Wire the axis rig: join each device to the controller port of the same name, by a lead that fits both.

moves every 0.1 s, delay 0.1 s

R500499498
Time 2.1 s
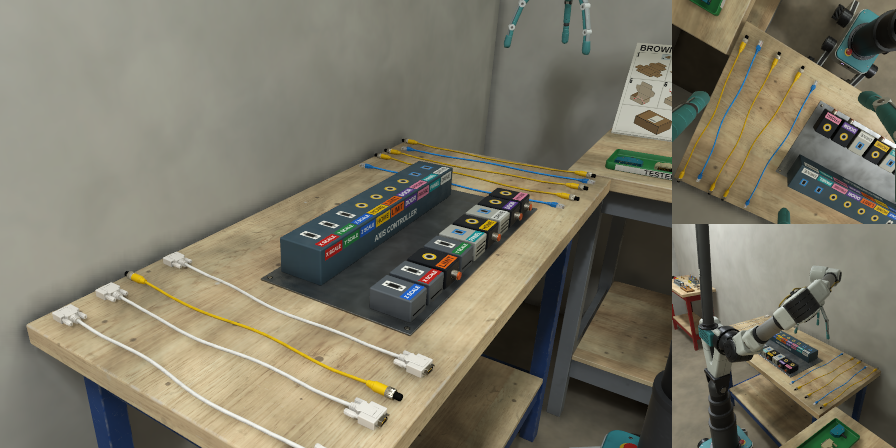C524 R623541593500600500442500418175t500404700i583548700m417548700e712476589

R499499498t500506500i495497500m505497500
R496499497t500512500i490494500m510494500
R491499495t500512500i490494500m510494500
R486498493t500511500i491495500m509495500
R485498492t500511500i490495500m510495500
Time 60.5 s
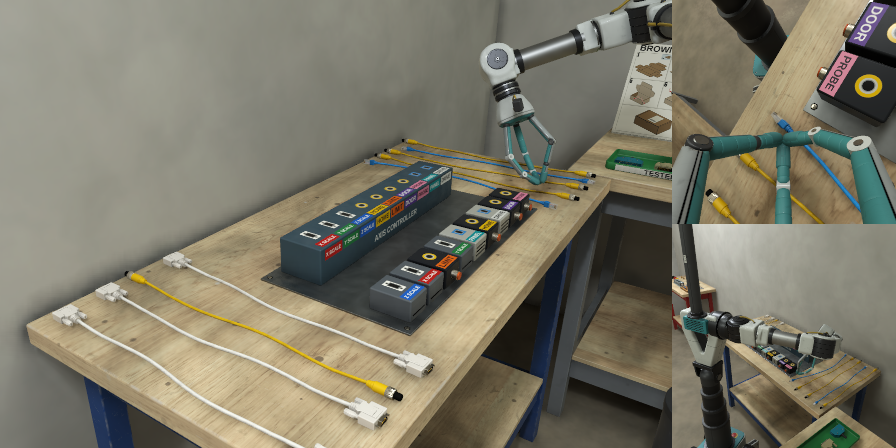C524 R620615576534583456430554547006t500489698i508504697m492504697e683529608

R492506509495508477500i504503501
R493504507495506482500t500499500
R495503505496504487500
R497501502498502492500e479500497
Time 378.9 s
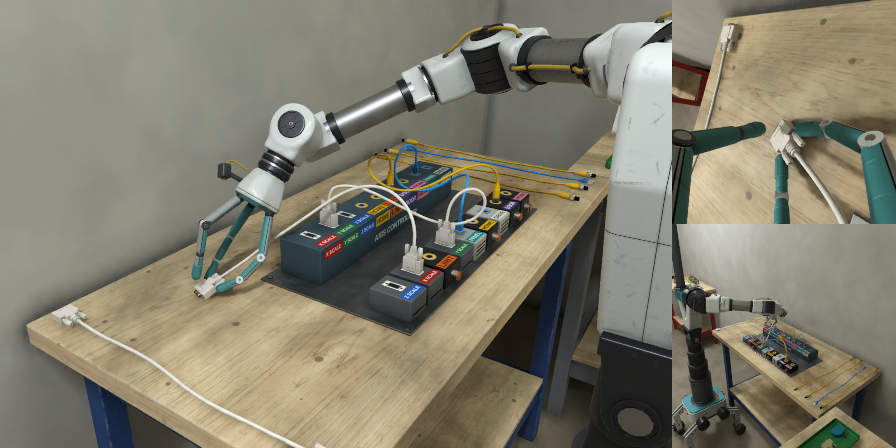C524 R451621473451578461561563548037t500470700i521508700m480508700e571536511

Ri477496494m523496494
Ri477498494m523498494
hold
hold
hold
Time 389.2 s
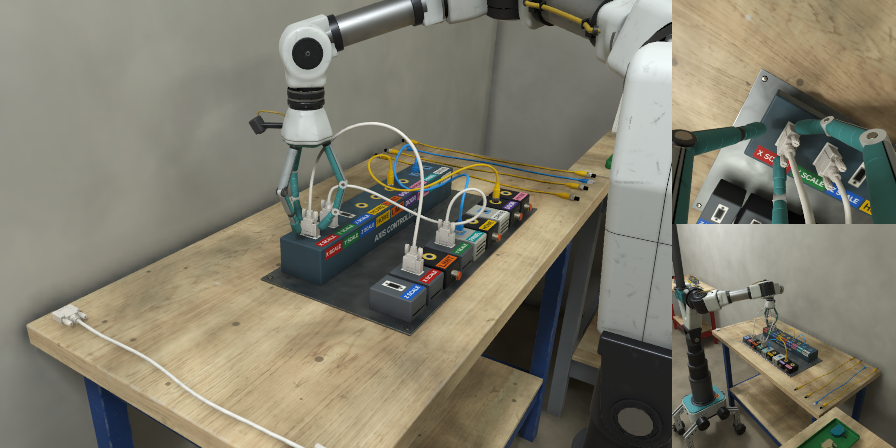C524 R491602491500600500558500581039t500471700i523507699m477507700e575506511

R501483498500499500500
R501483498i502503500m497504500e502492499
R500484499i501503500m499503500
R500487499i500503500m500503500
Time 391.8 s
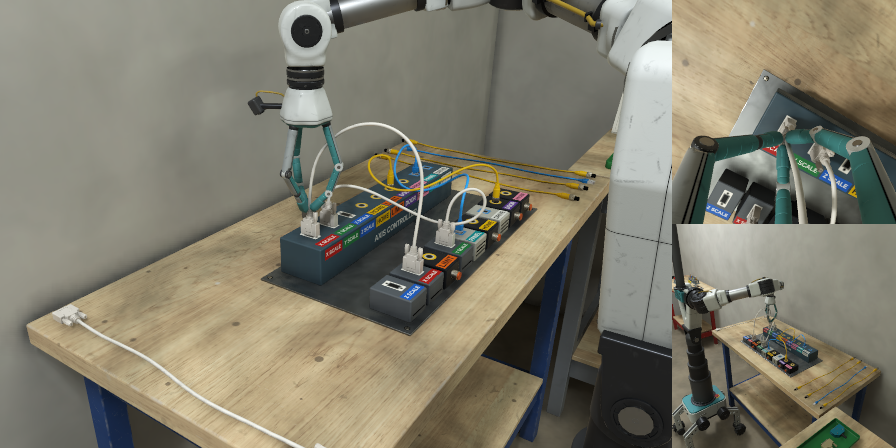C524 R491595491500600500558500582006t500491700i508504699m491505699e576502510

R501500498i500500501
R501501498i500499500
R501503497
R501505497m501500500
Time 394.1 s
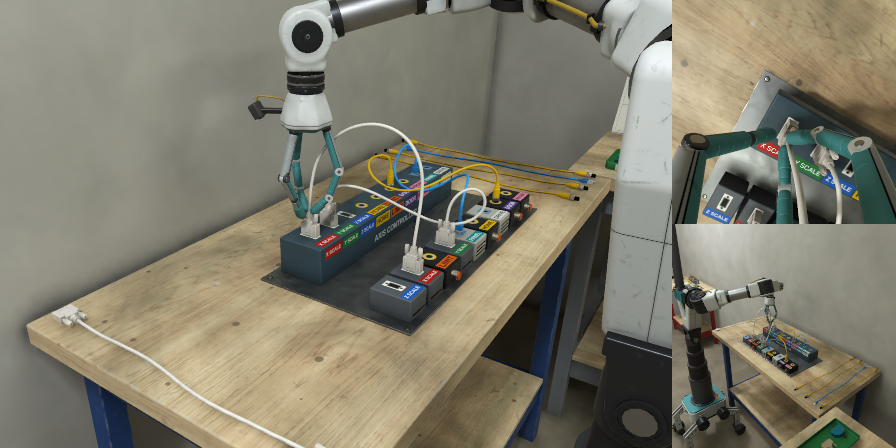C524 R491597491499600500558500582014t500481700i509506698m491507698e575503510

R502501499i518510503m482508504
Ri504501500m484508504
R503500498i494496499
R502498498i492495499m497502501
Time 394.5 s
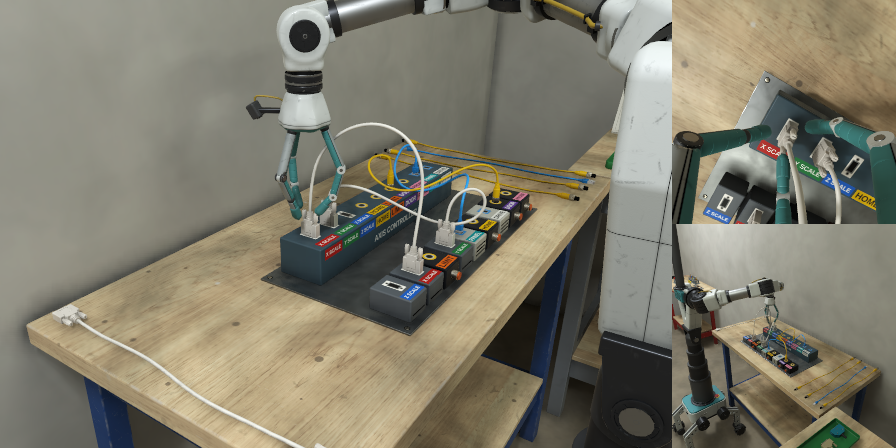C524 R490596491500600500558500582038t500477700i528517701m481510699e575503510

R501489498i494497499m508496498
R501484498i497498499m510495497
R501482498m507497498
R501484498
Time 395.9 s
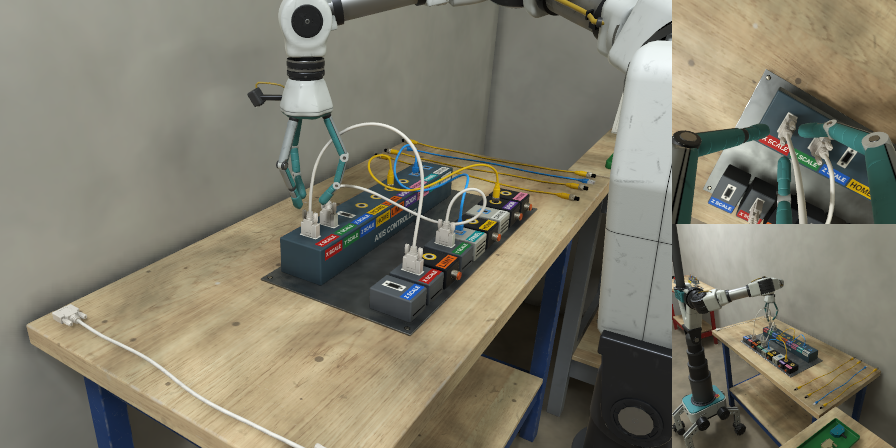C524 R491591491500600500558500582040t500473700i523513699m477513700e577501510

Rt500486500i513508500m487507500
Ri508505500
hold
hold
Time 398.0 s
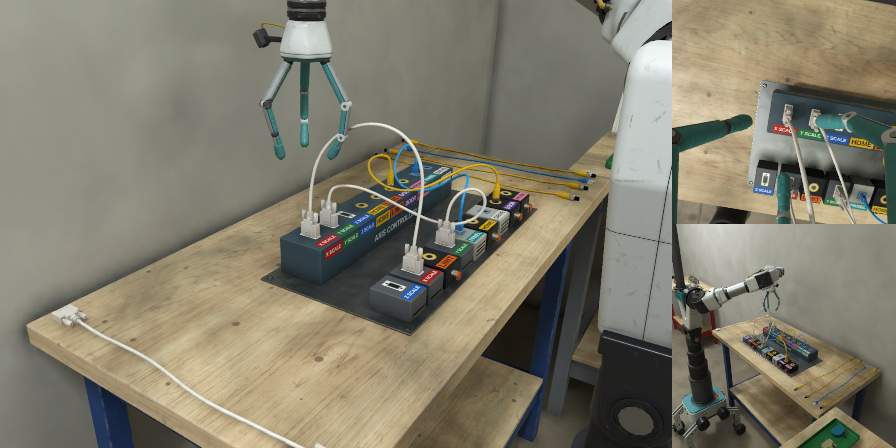C524 R491569491498600498583503555079t500454700i540523699m460523700e580491508

R500466499500511501500e503486495
R500458498e502483493
R500456498e502482492
R501462498
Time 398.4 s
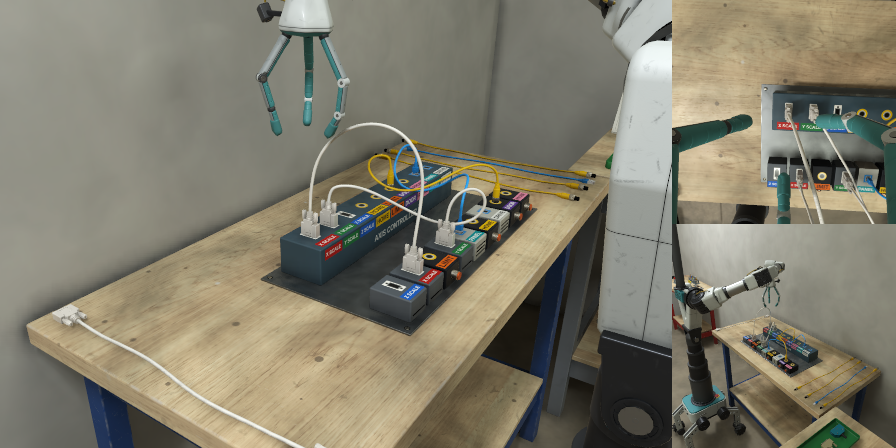C524 R491558492496600498589504545079t500454700i540523699m460523700e581487507

R501475498
hold
R500494498
hold
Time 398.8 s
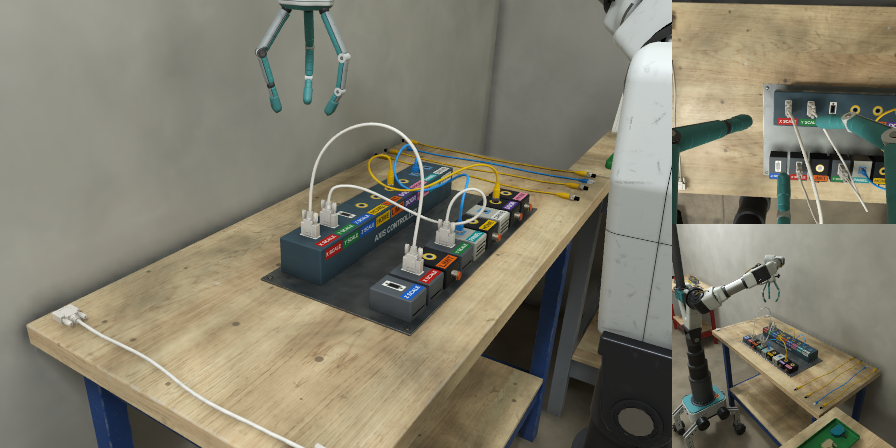C524 R491551492496600499589504545079t500454700i540523699m460523700e582483505

hold
hold
R500499489499497501500t500503500i497498500m503498500
R500499478498492503500t500509500i492496500m508496500
R499499459496484506500t500512500i490494500m511494500
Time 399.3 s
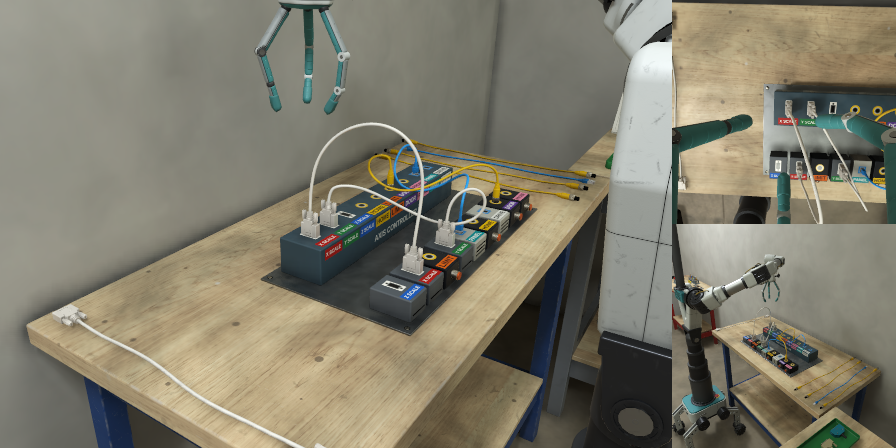C524 R491551491496600498589504546078t500455700i539523700m461522700e582483505

R499498442494477509500t500512500i490494500m510494500
R498498429491471511500t500510497i487492497m513493497
R497498422490468512500t500502500i499499500m501499500e500512506
R497498420488467511500t500504500i496498500m504498500e495514505
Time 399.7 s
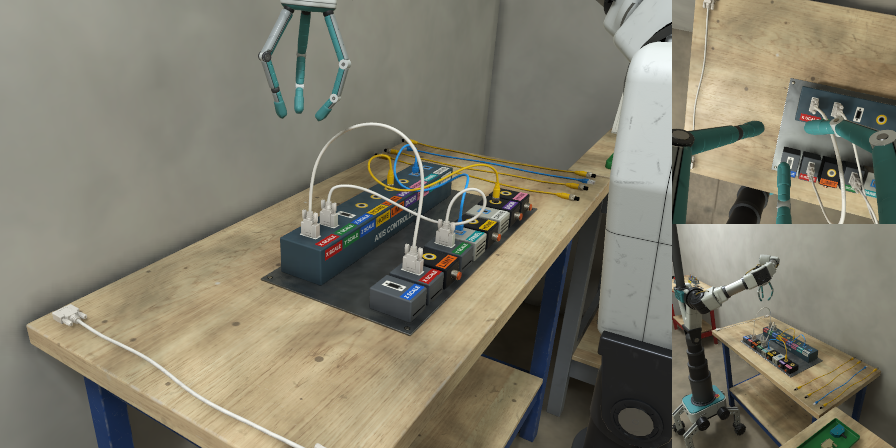C524 R490550476490599491577513562046t500470699i526515699m475515699e583485506

R496499420487466510500t500499501i502502501m497501501e488516503
R496501421486466509500
R495506423485466508500
R495517429484467506500
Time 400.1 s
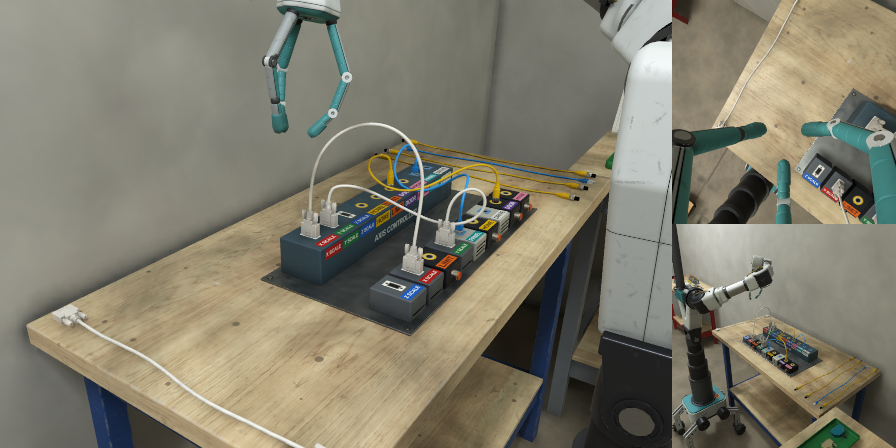C524 R488550450485595474548530583045t500471699i525515699m475514699e579489507

R495530434483467504500
R494544441483467503500e463551498
R494553445483466502500
R493558446483466501500
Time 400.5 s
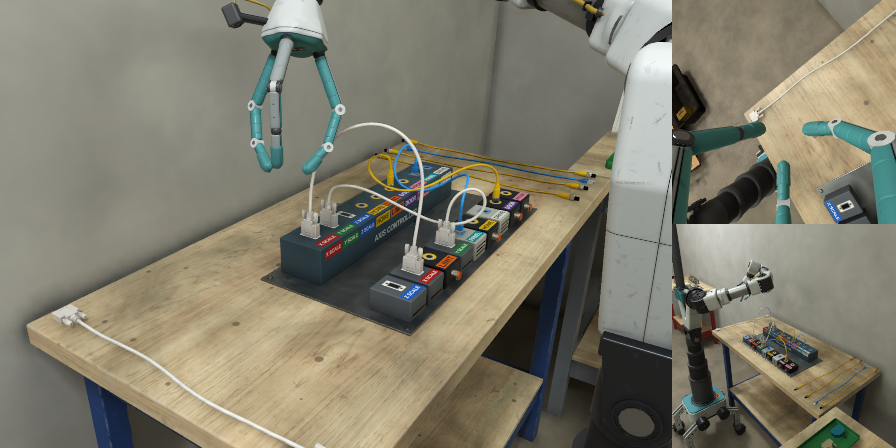C524 R487557428493589454515546587046t500470699i525515699m474514699e568500506

R493561446483466499500
R492562446484467498500
R491563446484467496500
R491562446485467495500e443560446
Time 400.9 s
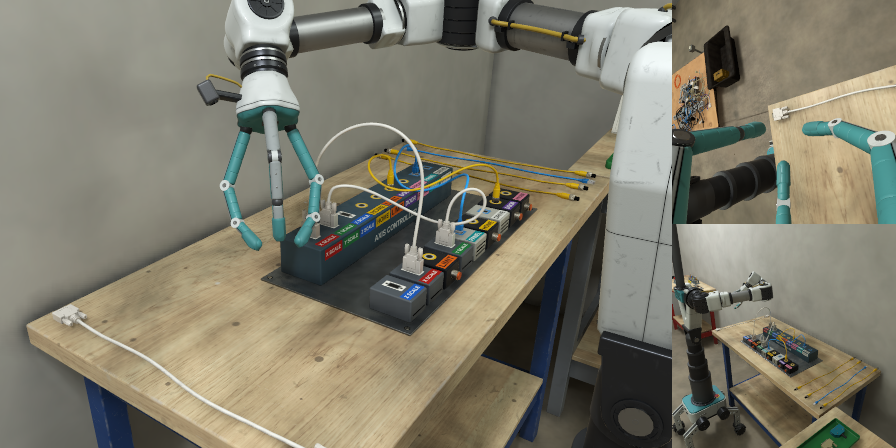C524 R486575411513579440484561577046t500470699i525515699m474514699e552520500

R491562446485467494500e441557433
R493562451486468493500
R496562459488469493500
R500561470490472492500
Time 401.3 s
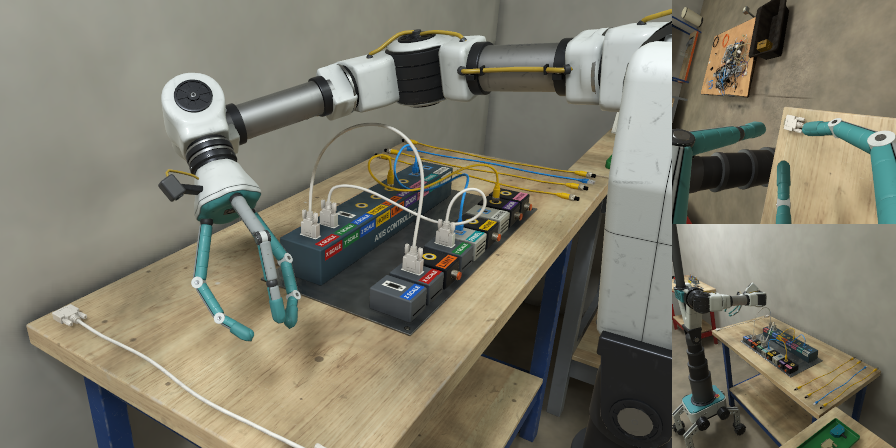C524 R484594395541567438465574557046t500470699i525515699m474514699e534538481

R504557479491475493500
R505547487493480494500
R505534492495485495500
R504520495
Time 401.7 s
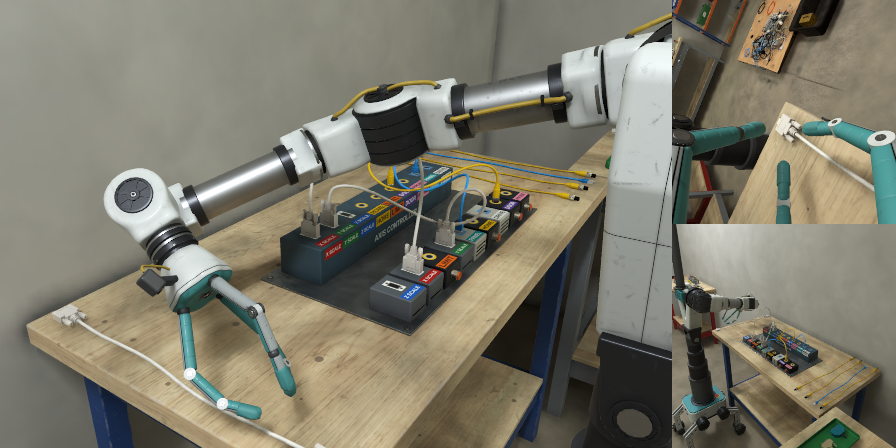C524 R486612388563556446458583536046t500470699i525515699m474514699e524552457

hold
hold
hold
hold
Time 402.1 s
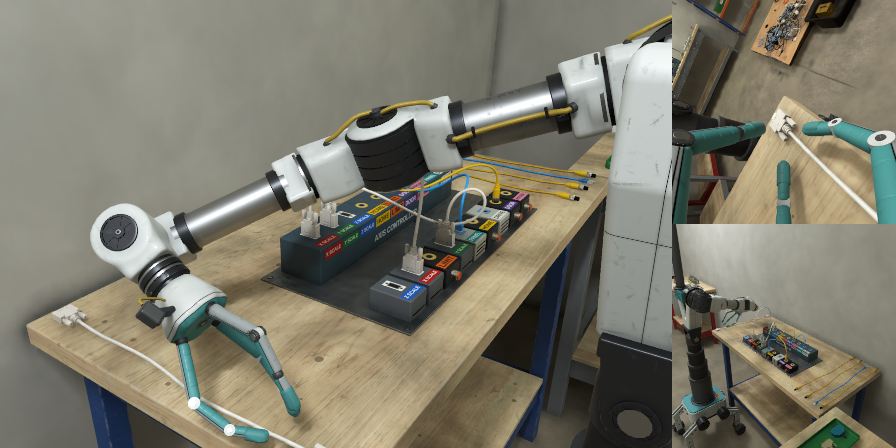C524 R487617387568553449458585531046t500470699i525515699m474514699e522556448

hold
R505499496
R510500493
R516501489
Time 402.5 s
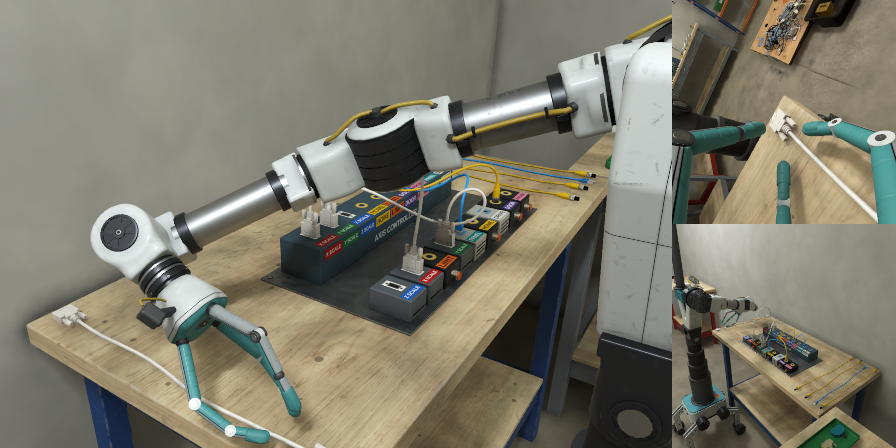C524 R488617386568553449458585531046t500470699i525515699m474514699e522556448

R521502486
R523503484
R523505485
R519508486500500500500
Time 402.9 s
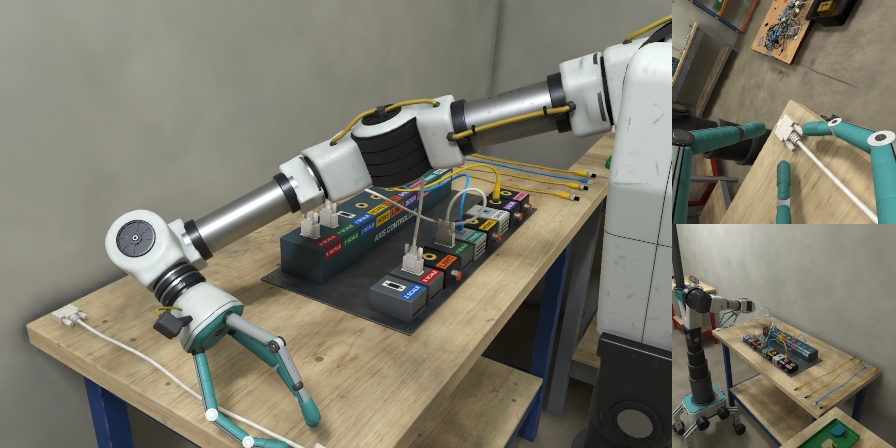C524 R494618383568553450457585532046t500470699i525515699m474514699e524557454

R516511489
R511512491
R506511495
R503509497
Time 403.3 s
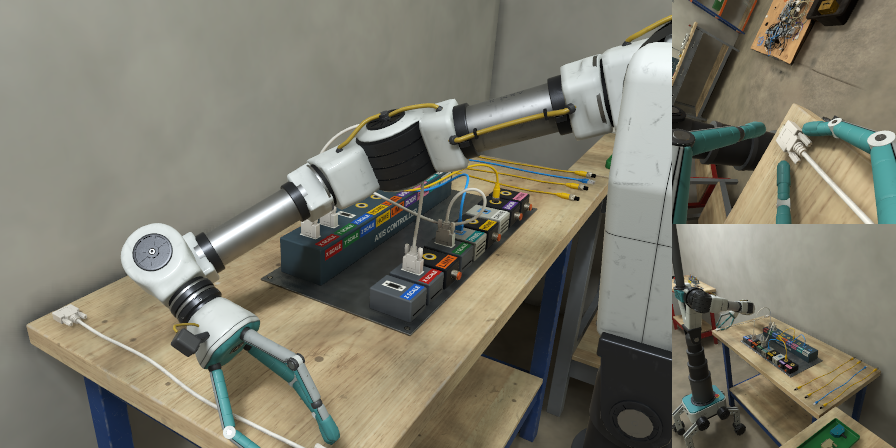C524 R498622379568553450457585531046t500470699i525515699m474514699e526559456

R501506498
R501504498
Ri501501501
Rm500502501
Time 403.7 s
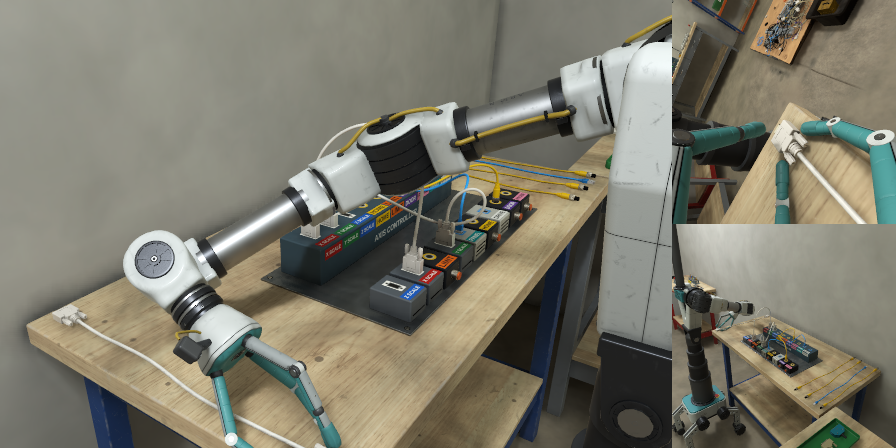C524 R499623379568553449457585531045t500470699i525513699m474512699e526560456

Ri501503501m500503501
Rm500504501
Ri502505501m500505501
Ri488495500m513496500
Ri482492497m518492497
Ri486493498m514494498
Ri487498497m512499498
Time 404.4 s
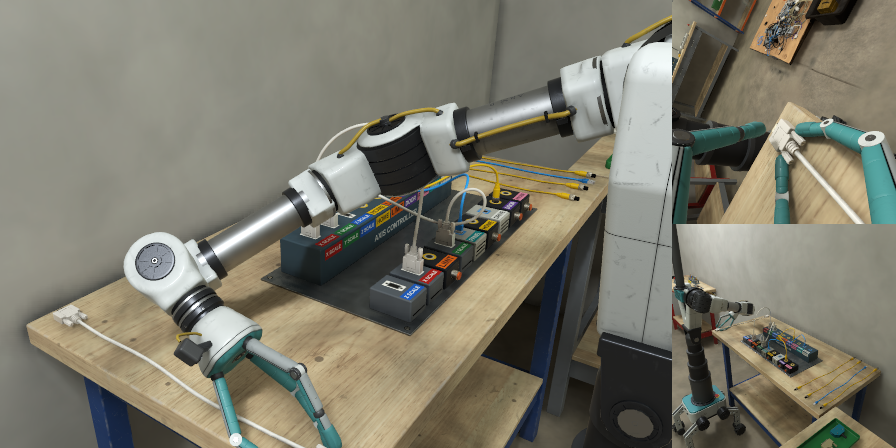C524 R499624379568553450457585532036t500470699i520508700m479508700e526561455

Ri487501498m512501498
hold
Ri488499497
Ri488498497
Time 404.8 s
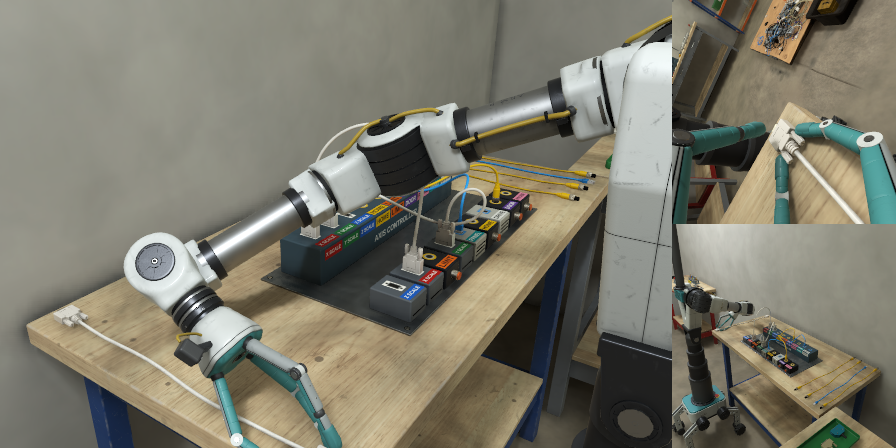C524 R499624379568553450457585531037t500470699i520509700m479509700e526561455

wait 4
R501500499
hold
hold
R501494499501500501500e498493503
R501487499501500502500
R501478499502500503500
R501472499503500504500
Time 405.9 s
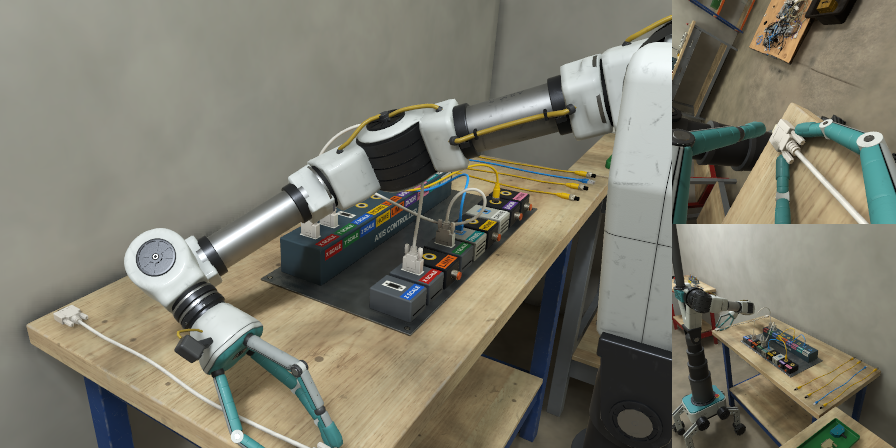C524 R499622379568554450457584532037t500470699i520509700m480510700e526559457

R501471498503500504500
R501475498
R501483498502500502500
R501490499501500501500
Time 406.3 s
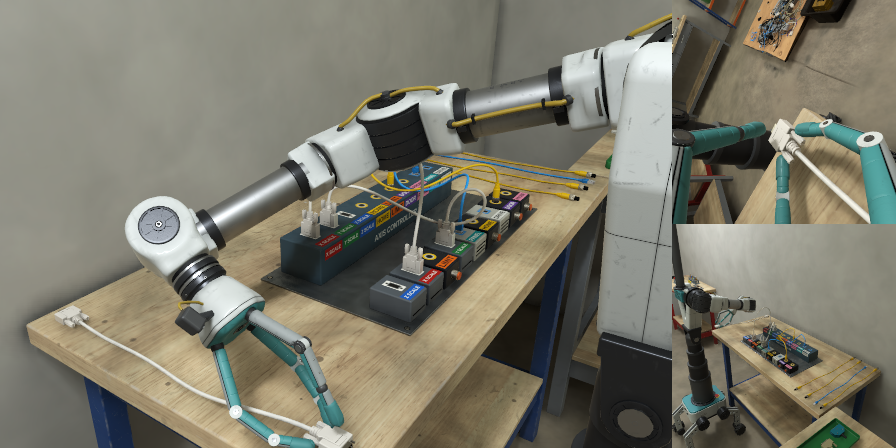C524 R499614379565558452453581534037t500470699i520509700m480510700e526553461

hold
hold
hold
hold
R502497503502502502500
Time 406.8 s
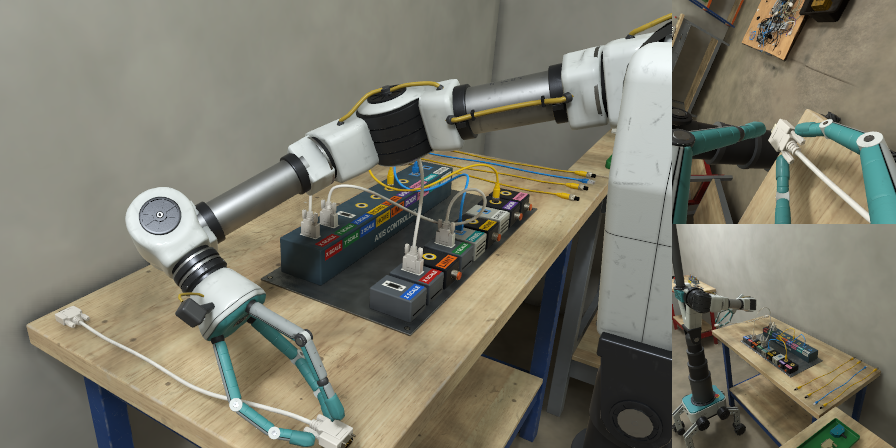C524 R499613379565559452453581535037t500470699i520509700m480510700e526552462

R505493508504506505500
R510485517507512509500
R514478525511517512500
R518473531514520514500e537457568
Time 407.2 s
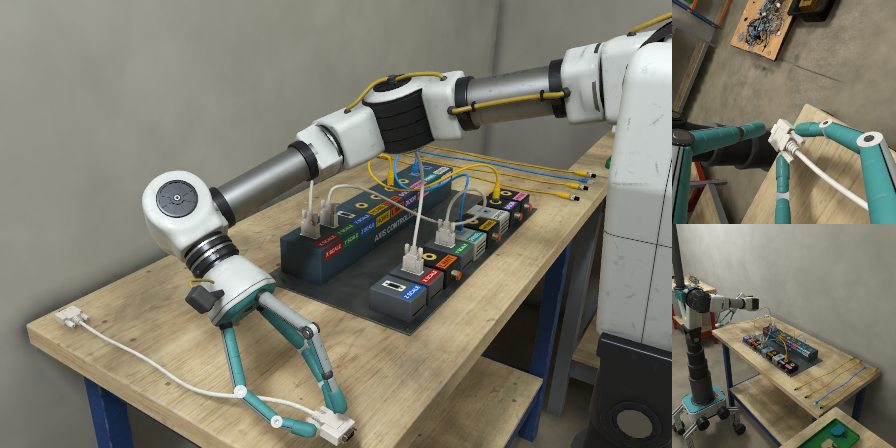C524 R500611382558565450451576542037t500470699i520509700m480510700e528549468

R520470533515522515500e541450565
R520470533516523514500
R520470533517524513500
R519471532519524512500
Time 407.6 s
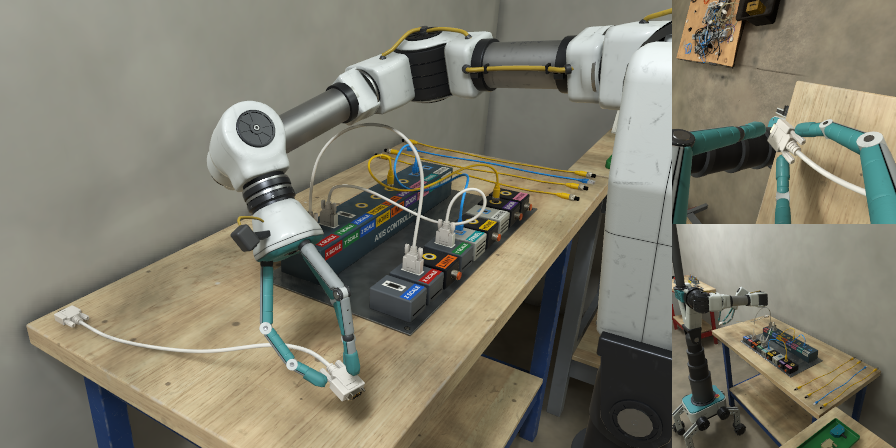C524 R504604393535580452453559565037t500470699i520509700m480510700e540535489

R518471531520524511500
R518471531521524510500
R517472530521524509500
R516473530522524507500e524438505
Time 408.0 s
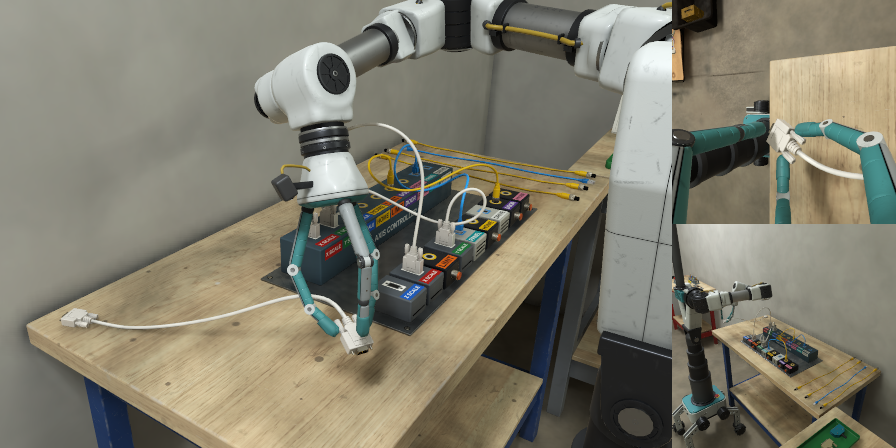C524 R509596404513592464467538586037t500470699i520509700m480510700e551517499

R515473530522524505500e519437496
R514473530523524504500e515439490
R513473531523524503500
R512474531524524501500
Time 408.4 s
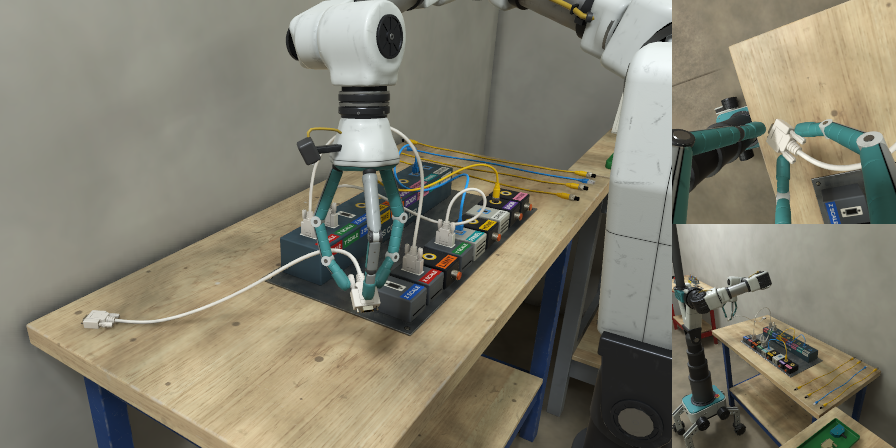C524 R512588416500599485489515598037t500470699i520509700m480511700e558498500

R511475531524524500500
R510475531524524498500
R510476532524524497500
R510480533523524496500
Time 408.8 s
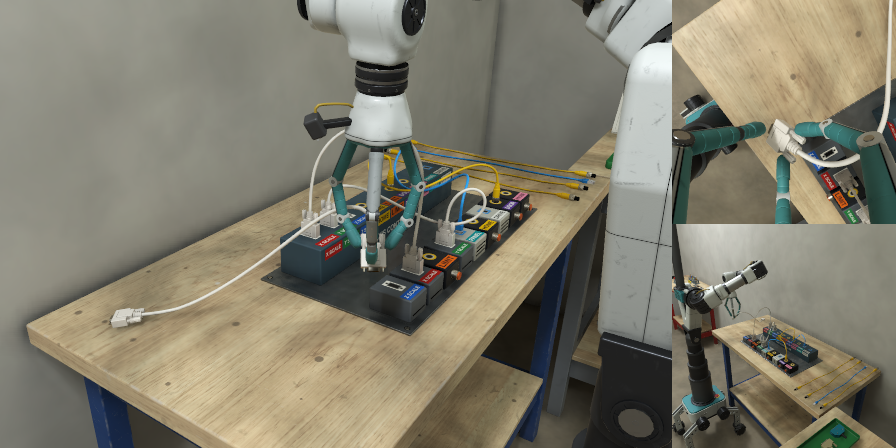C524 R516581428500599511515490598037t500470699i520509700m480511700e559482493

R510486535523524495500e493473474
R510497538523524493500e487482475
R510508541522523491500e483491478
R510517542521522490500e479503483
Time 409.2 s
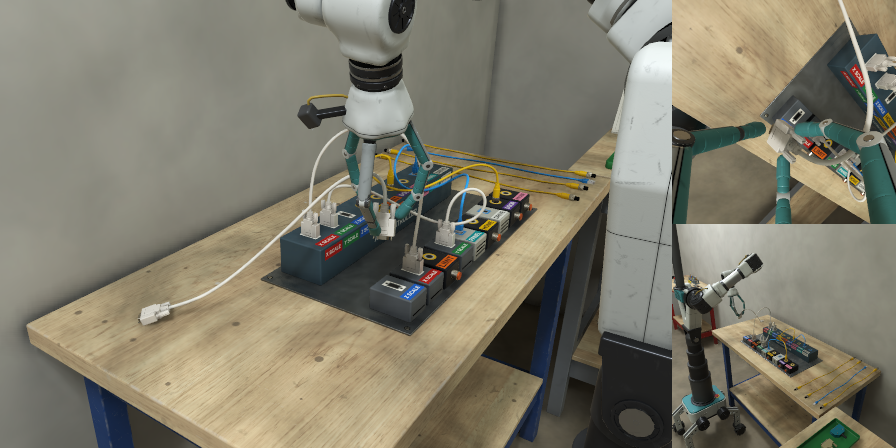C524 R519577439509595530535468588037t500470699i520508700m480511700e557473485

R509525540519520491500e477512488
R508533533514515493500e477519493
R507541525510510495500
R505547516505506497500
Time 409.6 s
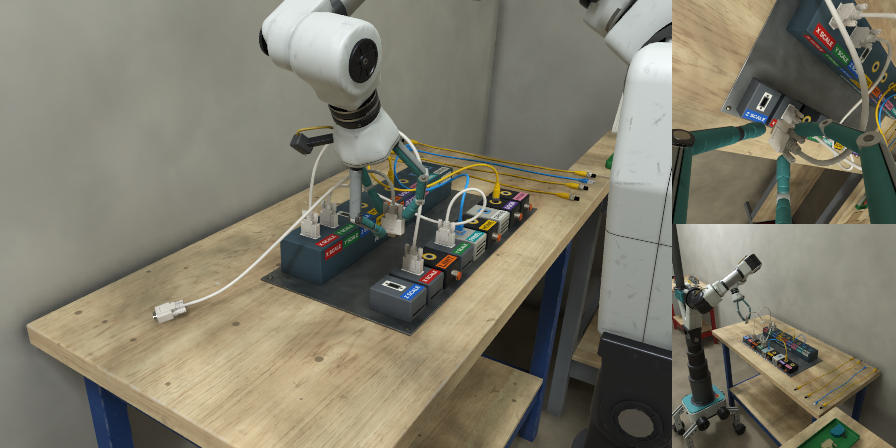C524 R523584454528585546549447569037t500470699i520508700m480511700e551475480

R504549510
R503544506
R502537503
R502527501
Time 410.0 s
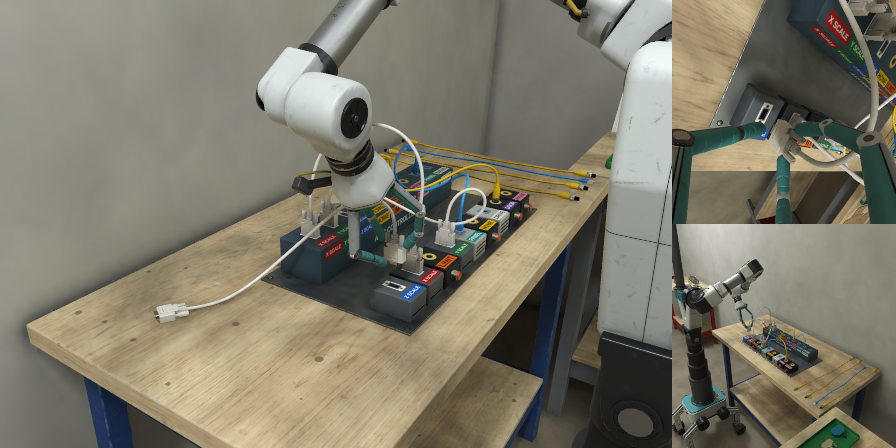C524 R525599458532582547551444565037t500470699i520508700m480511700e544484481

R501518499e495517505
Re498512505
hold
R500500499
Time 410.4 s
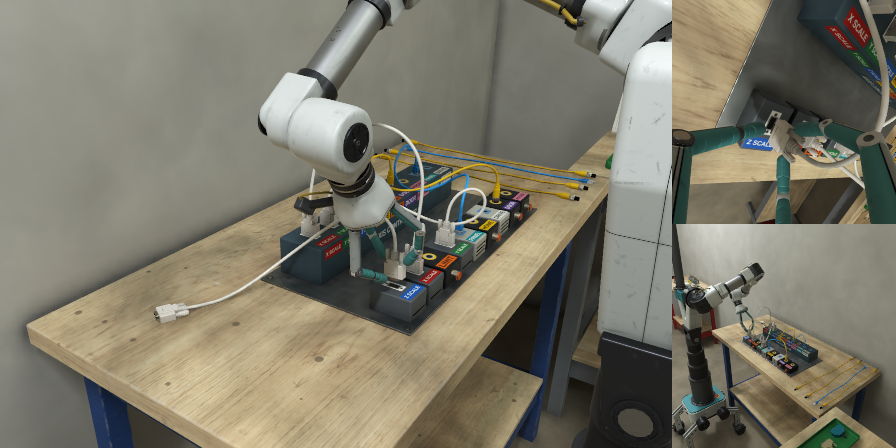C524 R525605458531583547551444565037t500470699i520508700m480511700e542489481

hold
hold
R500500498502501501500
R500502498503502502500
R501503498505502502500
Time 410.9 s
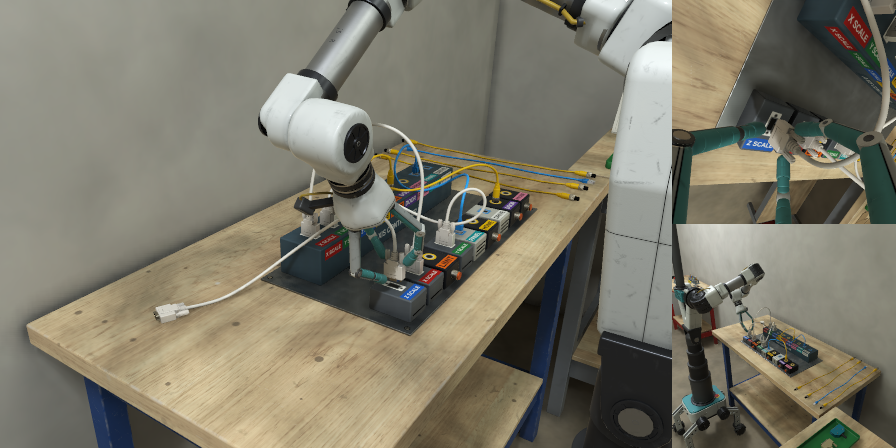C524 R525605458531583547551444565037t500470699i520508700m480511700e542490482

R501504498505503502500
R501504498
R500504498
hold
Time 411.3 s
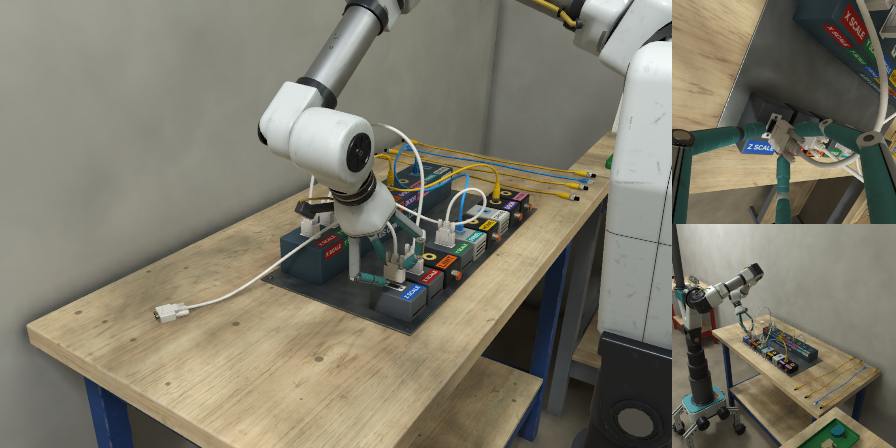C524 R525607458531581550554442561037t500470699i520508700m480511700e540491480

R500501499
hold
hold
R501501499
R501503499
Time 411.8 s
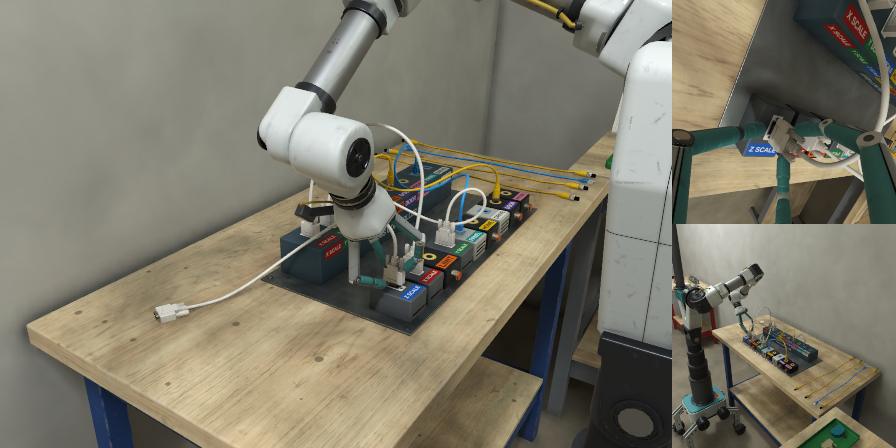C524 R525607458531581550554442560037t500470699i520508700m480511700e539491479

R501504499
R500504499
hold
hold
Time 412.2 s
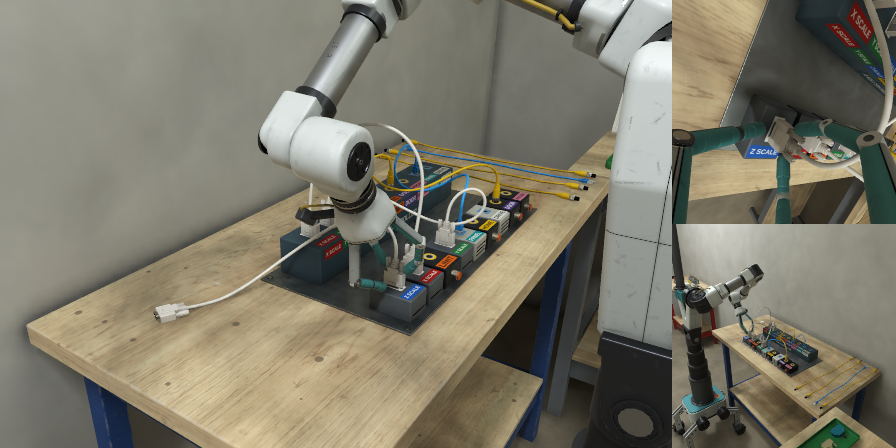C524 R525609459531581550554442560037t500470699i520508700m480511700e539492479

hold
hold
R501500498500500501500
R501501499498500502500
R501500499494500505500e516504521
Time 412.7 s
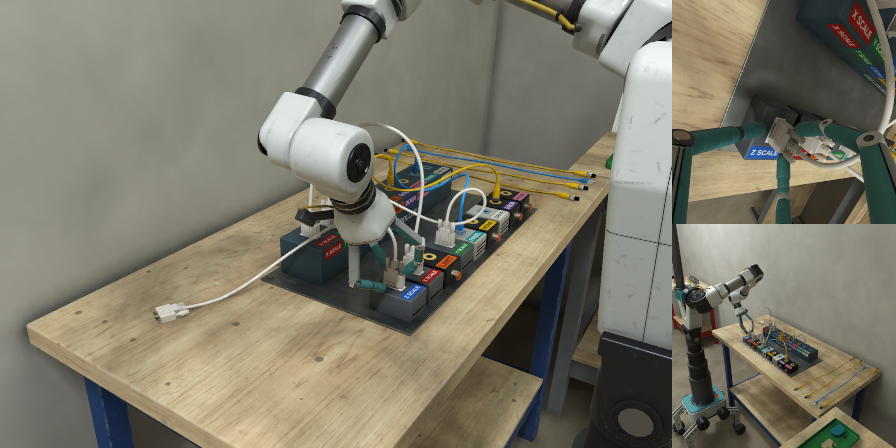C524 R525609458531581550555442560037t500470699i520508700m480511700e538493479

R502499500490499508500e529507536
R503498502486498511500
R504497503483498513500
R504497503482498514500
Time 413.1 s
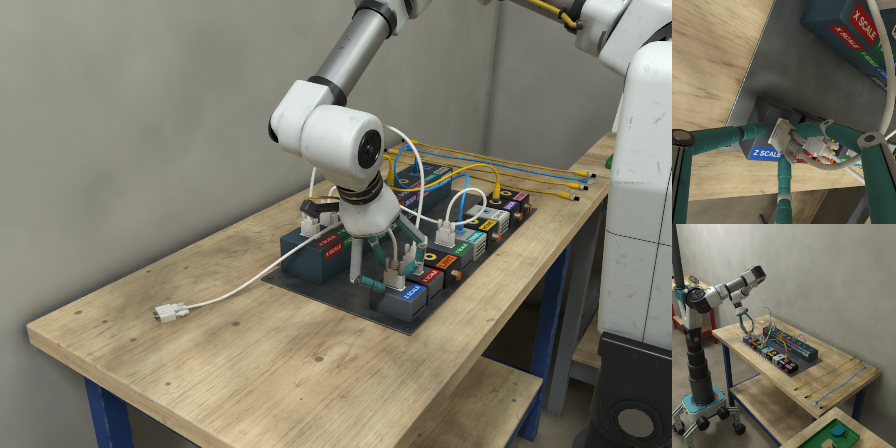C524 R525609458525586544558451565038t500470699i521510700m480512700e545493487

R504497503481498515500
R505498504481498515500
R505498504481498515500
R505499503482498515500
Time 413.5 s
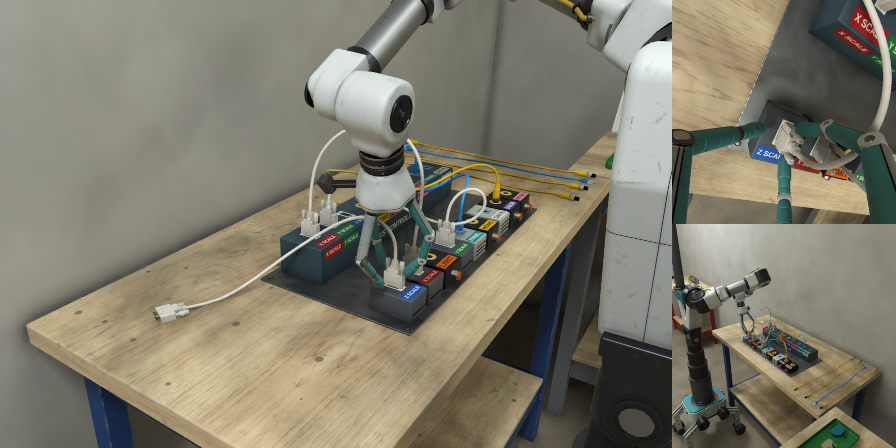C524 R525609458510596526562473574038t500470699i520510700m480512700e563493501

R504500503484498514500
R503502501488498510500
R502504500492499506500
hold
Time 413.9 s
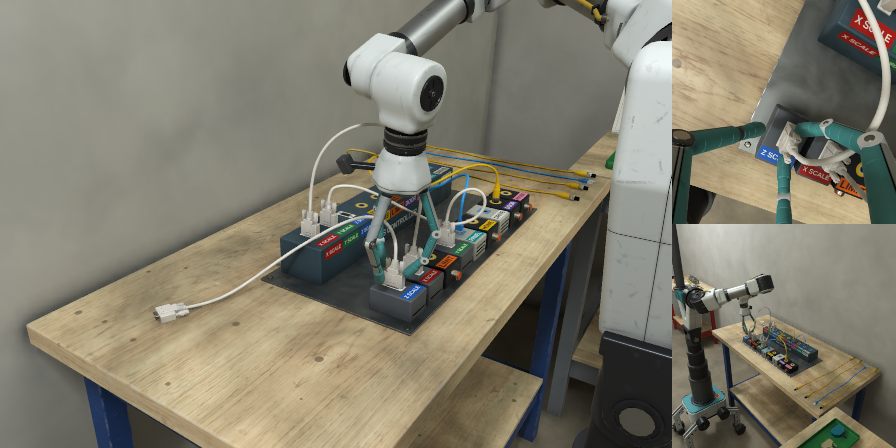C524 R525608459495599509563496578037t500470699i521509700m480511700e582497511

hold
hold
hold
Rt500501500i504506499m495503499
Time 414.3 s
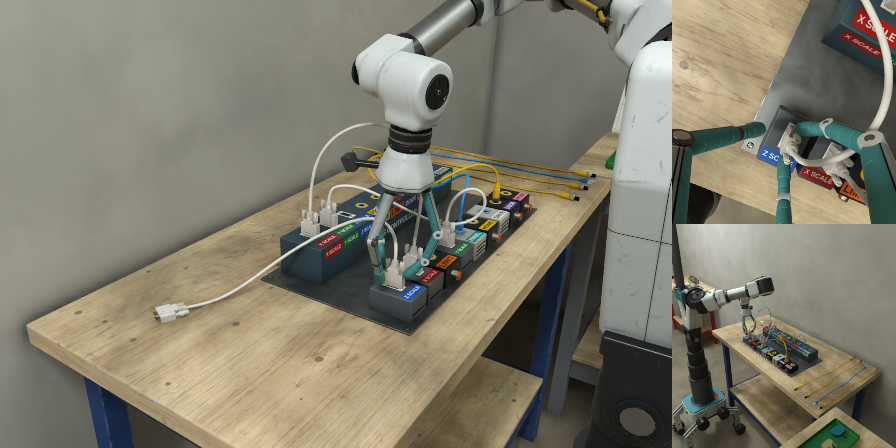C524 R525609459493600506563500578037t500470699i521508700m480512700e585499512

Ri505507499m494503499
Ri505508499m494503499
Rm498501500
Ri500500501m501500500
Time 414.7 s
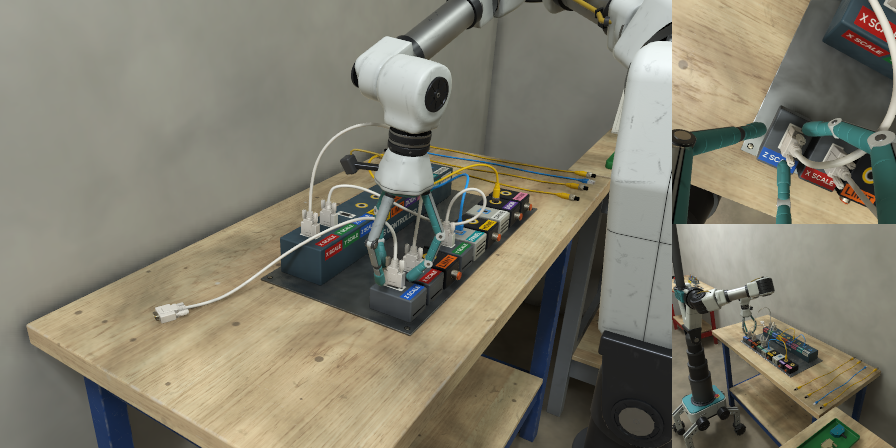C524 R525610458493600505563500578046t500471699i526516699m474515699e585499512

hold
hold
Ri499499500
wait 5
R500496499499499499500
R500492500498498498500
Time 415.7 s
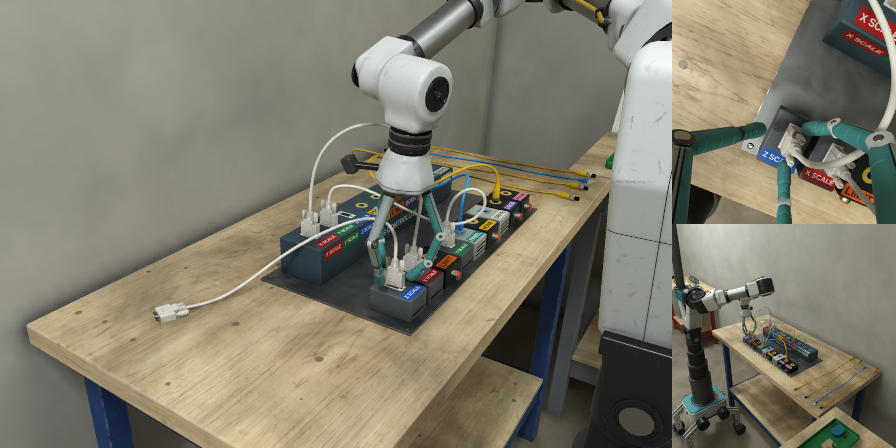C524 R525609458493600505563500578045t500471699i525515700m475514699e585499513

R500486501497496497500
R500482502497495495500
R500482502497495495500
R500484501497496496500
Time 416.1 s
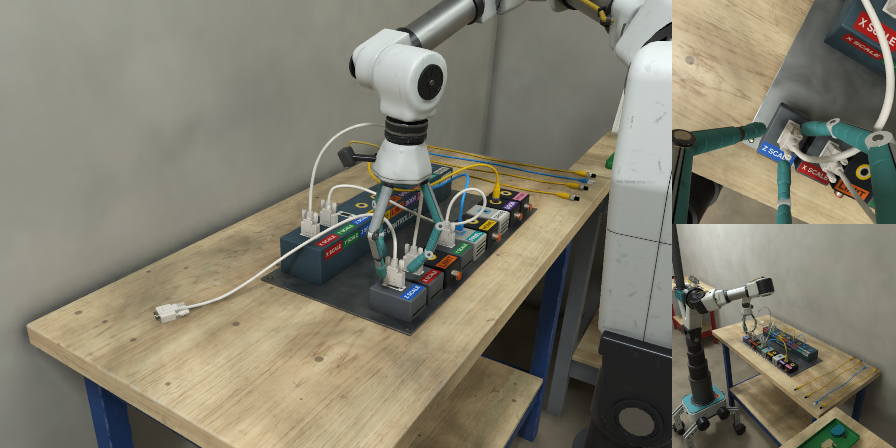C524 R526606459496600502559500580044t500471699i525514700m475514699e587499513

R500490500498498497500
hold
R501497499
Ri499500499
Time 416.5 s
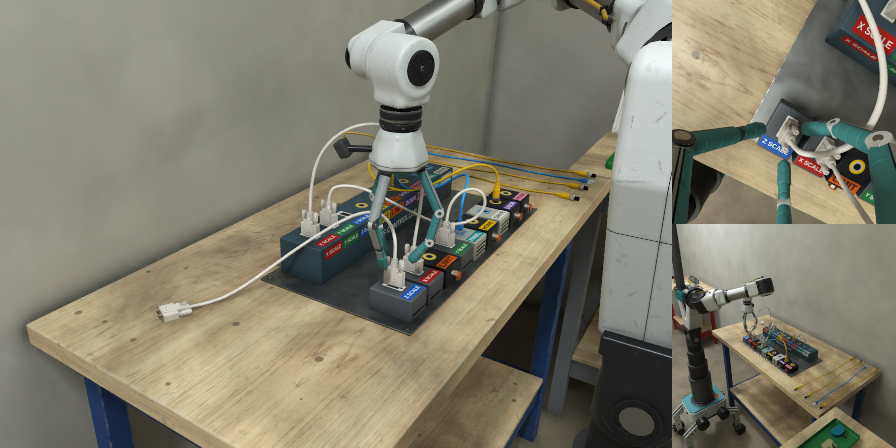C524 R526603459500600500557500582044t500471699i525514700m475514699e589498513

hold
hold
hold
R500499501t500502500i499499500m502499500
R500498503t500508500i494496500m507496500
